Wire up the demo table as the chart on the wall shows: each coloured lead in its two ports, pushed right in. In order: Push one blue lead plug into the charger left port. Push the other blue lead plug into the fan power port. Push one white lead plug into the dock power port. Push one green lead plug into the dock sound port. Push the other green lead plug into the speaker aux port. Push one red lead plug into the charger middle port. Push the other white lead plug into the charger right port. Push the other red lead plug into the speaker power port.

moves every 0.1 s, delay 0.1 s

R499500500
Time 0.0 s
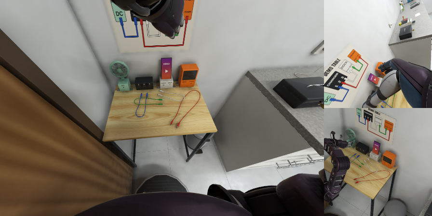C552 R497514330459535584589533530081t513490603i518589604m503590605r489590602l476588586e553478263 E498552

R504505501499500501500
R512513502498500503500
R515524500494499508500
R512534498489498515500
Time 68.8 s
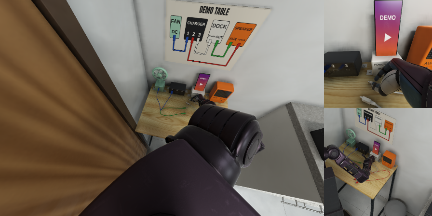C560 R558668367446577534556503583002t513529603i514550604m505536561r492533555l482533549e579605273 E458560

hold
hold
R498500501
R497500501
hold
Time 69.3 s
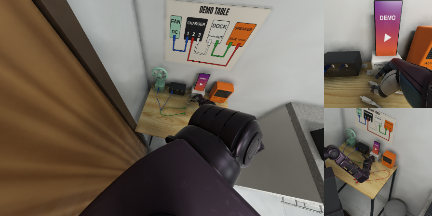C560 R558668367446577534556503582010t513523605i513555605m506537562r492533555l482533550e579605273 E458560

hold
R499499500
hold
R500501501
R501503503
R501505504
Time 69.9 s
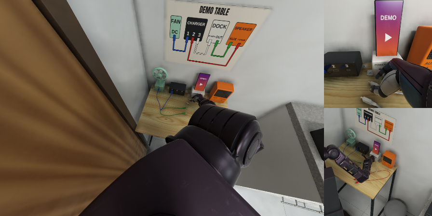C560 R558669367446577534556503582010t513523605i513555605m506537562r492533555l482533550e579605273 E458560

R500507502e497501506
R500507500e495503504
R499507499e495504503
R499506500e496504502
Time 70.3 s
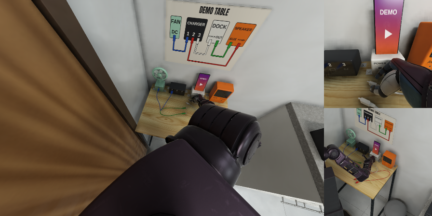C560 R559672368446577534556503582010t513523605i513555605m506537562r492533555l482533550e577606275 E458560

R499504500499500500500e497503502
Re498501501
R499500499
R499500499
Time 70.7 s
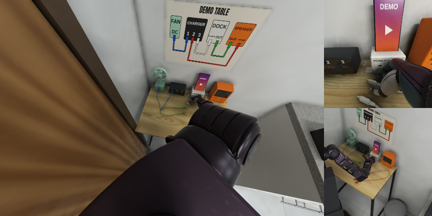C560 R559674368446577534556504583010t513523605i513555605m506537562r492533555l482533550e576607275 E458560

hold
hold
Rt500505500i500496500
hold
Rt500505500i500495500
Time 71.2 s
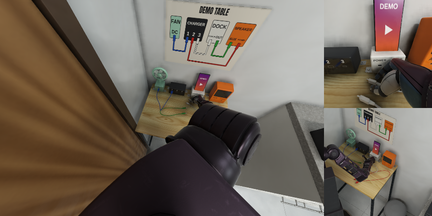C560 R559674368446577534556504582006t513526605i513552605m506537562r492533555l482533550e576607275 E458560

Rt500505500i501495500
Rt500505500i501495500
Rt500505500i501495500
Ri500496500
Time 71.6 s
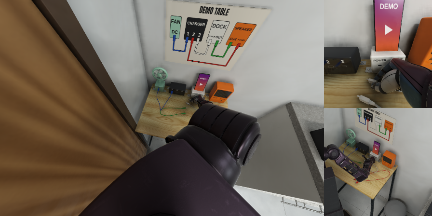C560 R559674368446577534556504582000t513531605i514548606m506536562r492533555l482533550e576607275 E458560

Rt501508497i501492497m500500499
Rt502517493i503483492m500500497r500500498l501500498
Rt503523489i505478488
Ri504479489m500500497r500500497
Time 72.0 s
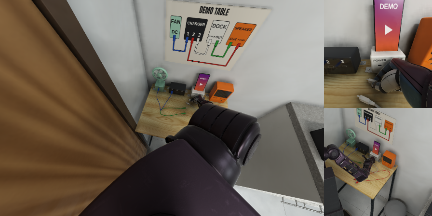C560 R559674368446577534556504582000t513532604i514546605m506537560r492533554l482533549e576607275 E458560

Rt502523489i504478489m500500497l501500498
Rr500500498
Rm500500497r500500498l500500498
hold
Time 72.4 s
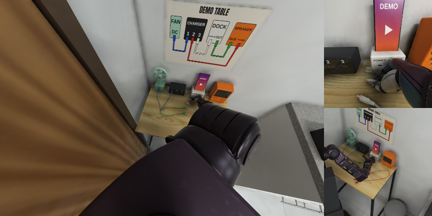C560 R559674368446577534556504582000t511534604i514547605m506537557r492533551l483533546e576607275 E458560

Rt505521490i504477488m500500497r500500498l500500498
hold
Rm500500498r500501498l500501498
hold
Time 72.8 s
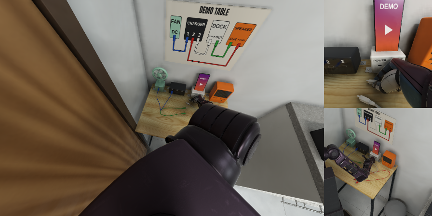C560 R559674368446577534556504582000t511533604i514547605m506537554r492533550l483533545e576607275 E458560

hold
R499488499500501502500m500501499r499501499l500501499
R499476498498503505500
R499471494494508511500
